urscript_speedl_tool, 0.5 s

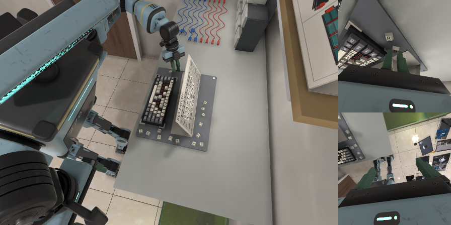R -188 435 16, 0 100 0, -24 0 -97, 110. L 29 726 655, 18 93 -33, 89 -1 45, 14. Base. Camera 770, -1 88 47, 100 1 0

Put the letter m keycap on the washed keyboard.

speedl(in_tool([0.000, 0.000, 0.000, 0.00, 0.00, 0.00]), a=5) # right
rq_move(0) # right
speedl(in_tool([-0.067, -0.132, -0.047, 0.43, 0.00, 1.10]), a=5) # left
rq_move(234) # left
set_base([0.000, 0.000, 0.000])
